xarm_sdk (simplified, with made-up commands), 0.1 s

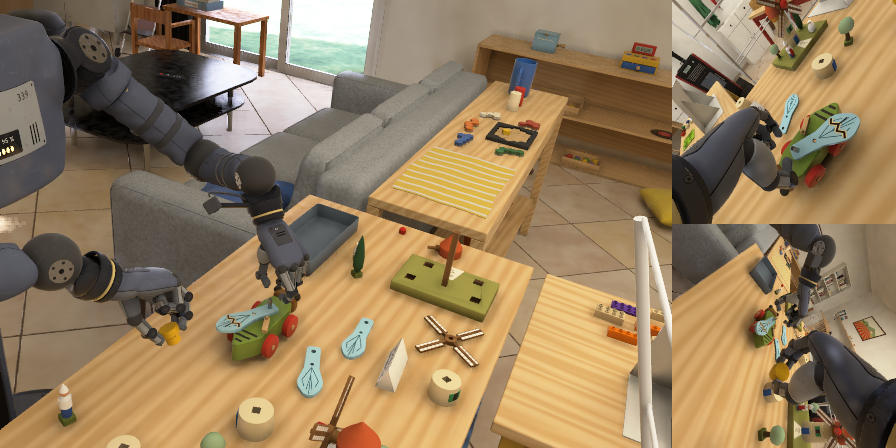R 488 -126 150, 39 9 -92, 25 95 20, 23, tips 15 28 124, 23 67 125, 5 65 125, -10 43 56, -22 42 51. L 564 110 87, 0 0 -100, -86 51 0, 21, tips 17 -21 106, 17 -71 107, 6 -44 74, -10 -40 66, -22 -40 59. Camera 912 -781 781, -24 84 -49, 94 33 11
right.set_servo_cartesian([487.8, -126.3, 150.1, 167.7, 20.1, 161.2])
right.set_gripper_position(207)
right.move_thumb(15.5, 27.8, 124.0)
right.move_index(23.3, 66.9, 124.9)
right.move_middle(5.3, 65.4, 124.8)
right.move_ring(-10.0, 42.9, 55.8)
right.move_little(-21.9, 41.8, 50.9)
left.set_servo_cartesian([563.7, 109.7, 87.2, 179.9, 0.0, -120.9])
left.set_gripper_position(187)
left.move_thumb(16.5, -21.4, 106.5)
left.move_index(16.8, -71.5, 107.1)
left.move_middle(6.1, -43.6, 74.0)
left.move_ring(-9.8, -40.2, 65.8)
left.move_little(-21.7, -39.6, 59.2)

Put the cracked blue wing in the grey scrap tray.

right.set_servo_cartesian([488.0, -126.6, 150.0, 167.7, 20.1, 161.2])
right.set_gripper_position(73)
right.move_thumb(17.7, 45.9, 118.8)
right.move_index(22.3, 56.2, 121.8)
right.move_middle(5.4, 58.5, 122.6)
right.move_ring(-10.3, 42.4, 56.0)
right.move_little(-21.3, 40.9, 51.5)
left.set_servo_cartesian([562.0, 109.8, 83.5, 179.9, -0.1, -122.0])
left.set_gripper_position(188)
left.move_thumb(17.0, -22.0, 106.9)
left.move_index(17.2, -71.0, 107.1)
left.move_middle(6.1, -43.1, 73.8)
left.move_ring(-9.9, -40.1, 65.7)
left.move_little(-21.5, -39.5, 58.9)
